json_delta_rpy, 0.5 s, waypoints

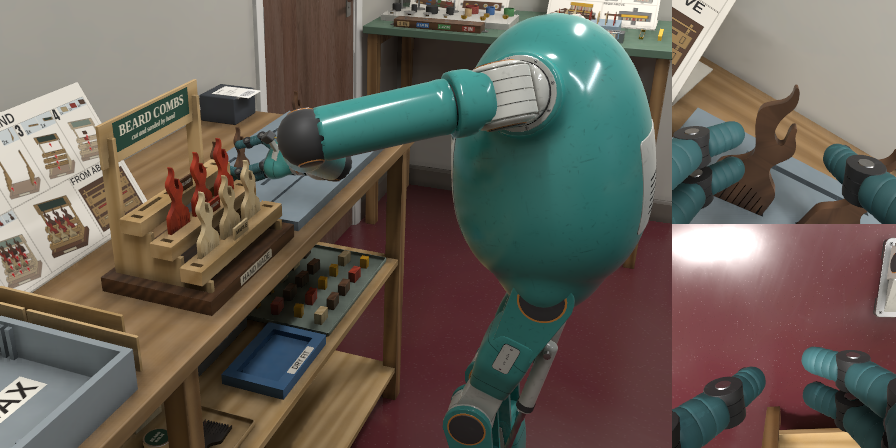R 19 -390 492, 2 -2 -100, 0 100 -2, 21, tips 0 -20 146, 12 18 146, -12 18 146. L 587 128 971, 99 -8 -11, -2 -86 50, 46, tips 0 32 145, 12 -31 147, -12 -31 147. Base. Camera -241 1543 1586, 35 -83 -43, -92 -39 -1

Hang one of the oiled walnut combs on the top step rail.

{"right": {"position": {"x": 0.2, "y": 0.1, "z": -0.1}, "thumb": {"thumb_x": 0.0, "thumb_y": 0.0, "thumb_z": 0.1}, "index": {"index_x": 0.0, "index_y": -0.2, "index_z": 0.0}, "middle": {"middle_x": 0.0, "middle_y": -0.2, "middle_z": 0.0}}, "left": {"position": {"x": 37.0, "y": 1.1, "z": -12.1}, "rotation": {"roll": 0.5, "pitch": 0.5, "yaw": 1.0}, "thumb": {"thumb_x": 0.0, "thumb_y": 0.1, "thumb_z": 0.0}, "index": {"index_x": 0.0, "index_y": 0.3, "index_z": -0.1}, "middle": {"middle_x": 0.0, "middle_y": 0.8, "middle_z": -0.1}}}
